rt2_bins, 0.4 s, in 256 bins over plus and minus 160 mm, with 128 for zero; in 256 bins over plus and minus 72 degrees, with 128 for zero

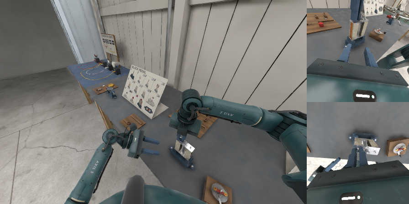R 363 -173 140, -1 0 -100, -59 -81 1, 9. L 359 -62 94, -17 -92 -34, -98 19 -2, 40. Base. Camera 115 -13 547, 79 -11 -60, -14 -99 0

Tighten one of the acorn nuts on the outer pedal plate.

0 128 128 128 128 128 114 255 128 128 128 128 128 128 162 128 128 128
